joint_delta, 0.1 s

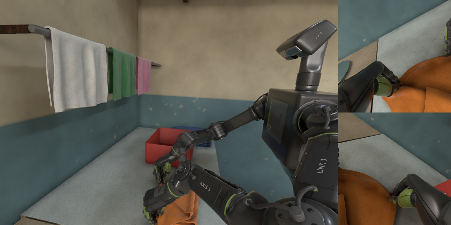R joints 51 13 -68 87 22 -72 64, 531 36 20, -1 14 -99, 99 10 0, 0, tips 15 40 125, 22 53 126, 3 56 124, -13 48 122, -27 50 110. L joints 56 56 -80 110 31 -59 82, 495 224 21, 3 -17 -98, -98 -19 0, 0, tips 15 -39 125, 22 -52 126, 3 -52 125, -12 -47 121, -28 -49 110. Torso joints 463. Base. Camera 347 701 487, 23 -95 -21, -97 -24 4

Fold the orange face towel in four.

R504506508525500481507500t505539479i497476489m501493497r500500500l500500500 L510510506512512504482500t505461479i497525488m501510495r500500500l500500500 B500500500
